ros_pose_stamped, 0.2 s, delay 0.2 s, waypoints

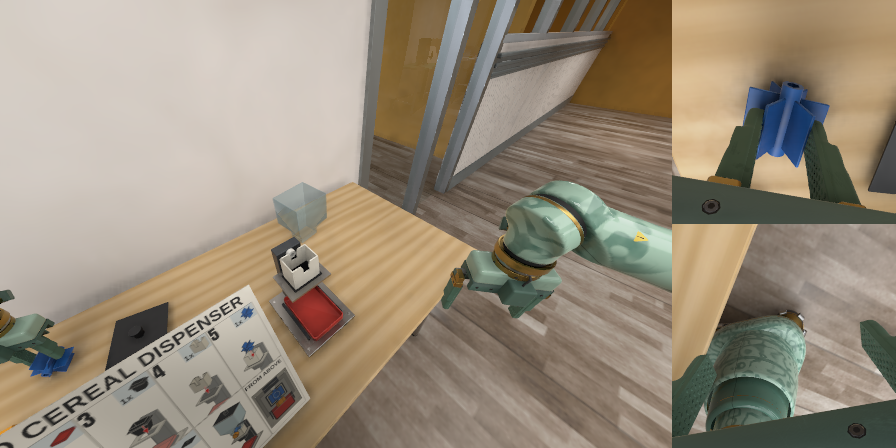R 421 -221 223, 0 0 -100, 0 -100 0, 110. L 258 690 51, -1 1 -100, 50 -86 -1, 32. Base. Camera 171 12 609, 75 11 -66, 15 -99 0
right_pose: {position: {x: 0.4206, y: -0.2207, z: 0.2234}, orientation: {x: -1.000, y: 0.000, z: 0.001, w: 0.000}}
right_gripper: {position: 0.1100}
left_pose: {position: {x: 0.2575, y: 0.6896, z: 0.0515}, orientation: {x: -0.965, y: -0.261, z: 0.003, w: 0.005}}
left_gripper: {position: 0.0316}
base: {forward: 0.0000, left: 0.0000, turn_left: 0.000}

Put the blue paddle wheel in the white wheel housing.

right_pose: {position: {x: 0.4211, y: -0.2201, z: 0.2236}, orientation: {x: -1.000, y: 0.000, z: 0.000, w: 0.000}}
left_pose: {position: {x: 0.2654, y: 0.6727, z: 0.0787}, orientation: {x: -0.964, y: -0.266, z: 0.000, w: 0.005}}
left_gripper: {position: 0.0216}
base: {forward: -0.0002, left: 0.0000, turn_left: 0.001}
